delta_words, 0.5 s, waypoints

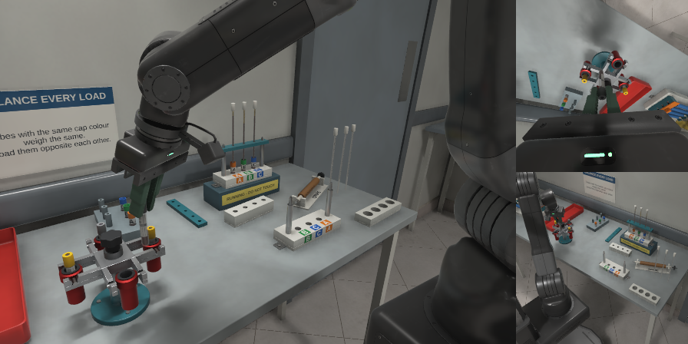R -174 232 451, -32 94 12, -36 0 -93, 14. Camera 443, 1 36 93, 100 -3 0

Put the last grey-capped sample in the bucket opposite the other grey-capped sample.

R left 19 down 17 near 40 ccw 3 close 5
